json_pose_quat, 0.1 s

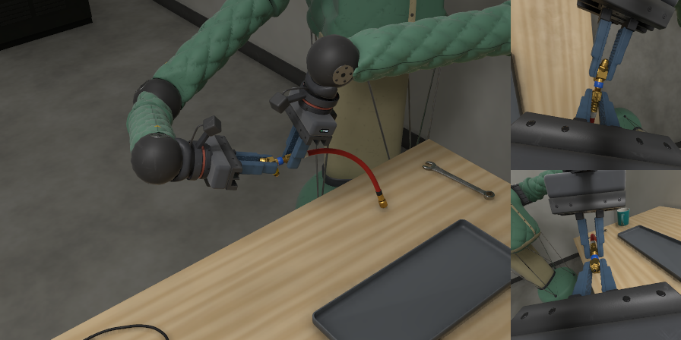R 806 -375 989, -26 91 -32, 96 28 1, 15. L 792 -330 989, -2 -34 -94, -95 -28 12, 15. Camera 1721 -398 1663, -80 0 -60, 4 100 -5
{"right": {"position": [0.806, -0.375, 0.989], "rotation": [0.464, -0.484, -0.652, -0.354], "gripper": 0.015}, "left": {"position": [0.792, -0.330, 0.989], "rotation": [0.148, 0.795, -0.581, 0.095], "gripper": 0.015}}

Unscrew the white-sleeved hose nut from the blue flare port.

{"right": {"position": [0.806, -0.375, 0.988], "rotation": [0.465, -0.483, -0.653, -0.352], "gripper": 0.000}, "left": {"rotation": [0.275, 0.794, -0.542, 0.003], "gripper": 0.000}}
